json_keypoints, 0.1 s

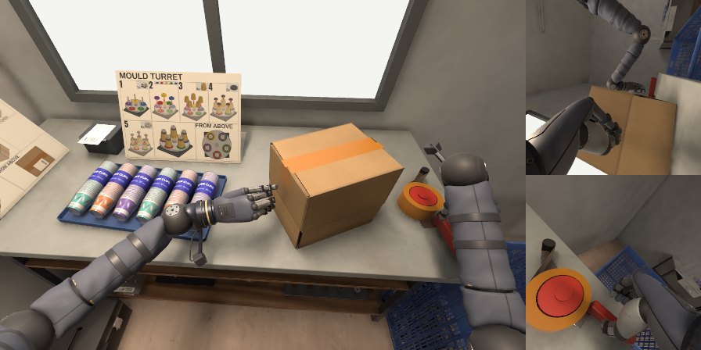R 532 -467 860, 0 -4 -100, 22 -97 3, 42, tips 15 18 124, 21 76 126, 4 75 126, -12 76 122, -27 77 109. L 510 12 892, 61 -69 -39, 37 69 -63, 0, tips 14 -39 124, 21 -48 125, 4 -49 125, -12 -51 122, -28 -90 109. Base. Head 4 46. Camera 131 5 1391, 70 4 -72, 6 -100 0
{"right": {"points": [532.4, -462.7, 980.1, 524.9, -436.6, 859.1, 538.8, -497.2, 861.2], "thumb": [15.2, 18.0, 124.4], "index": [20.6, 75.6, 125.7], "middle": [3.7, 74.8, 125.8], "ring": [-12.2, 75.8, 121.8], "little": [-27.4, 77.5, 109.2]}, "left": {"points": [436.6, 94.0, 939.3, 513.9, 18.6, 886.0, 506.5, 4.9, 898.5], "thumb": [13.5, -39.0, 123.7], "index": [21.2, -48.2, 124.9], "middle": [4.4, -49.1, 124.9], "ring": [-12.1, -51.0, 121.8], "little": [-27.9, -90.2, 108.9]}, "base": [0.0, 0.0, 0.000], "head": [0.062, 0.800]}

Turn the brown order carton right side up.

{"right": {"points": [530.6, -462.8, 980.9, 523.0, -436.8, 860.0, 537.0, -497.4, 862.0], "thumb": [15.1, 18.1, 124.4], "index": [20.5, 76.2, 125.6], "middle": [3.7, 74.9, 125.8], "ring": [-12.2, 75.2, 121.8], "little": [-27.4, 76.8, 108.9]}, "left": {"points": [436.6, 93.9, 939.3, 513.9, 18.6, 886.0, 506.5, 4.8, 898.5], "thumb": [13.9, -42.2, 122.7], "index": [21.5, -49.8, 125.0], "middle": [4.6, -49.6, 124.8], "ring": [-12.1, -51.8, 121.8], "little": [-27.7, -90.3, 109.0]}}
